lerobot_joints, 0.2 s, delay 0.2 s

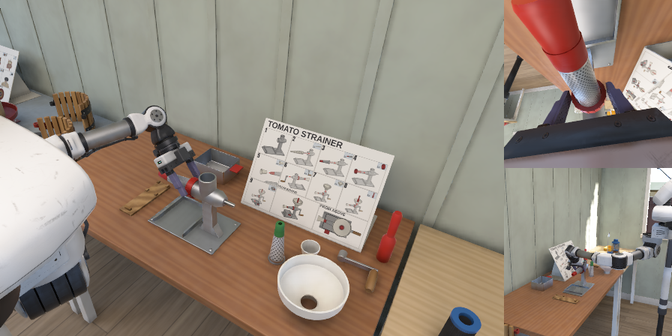R joints -72 87 89 89 56 84 -106, 728 120 152, -6 -62 -78, 100 -1 -7, 65. Torso joints 661. Base. Camera 78 -457 814, 71 41 -57, 52 -85 4
{"j1.pos": -71.7, "j2.pos": 86.6, "j3.pos": 88.7, "j4.pos": 88.8, "j5.pos": 55.6, "j6.pos": 83.8, "j7.pos": -106.3, "grip.pos": 59, "t1.pos": 661.5, "forward.pos": 0.0, "left.pos": 0.0, "turn_left.pos": 0.0}

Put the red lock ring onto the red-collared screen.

{"j1.pos": -65.0, "j2.pos": 88.3, "j3.pos": 91.5, "j4.pos": 79.0, "j5.pos": 50.0, "j6.pos": 93.6, "j7.pos": -110.5, "grip.pos": 59, "t1.pos": 661.4, "forward.pos": 0.0, "left.pos": -0.1, "turn_left.pos": 0.0}
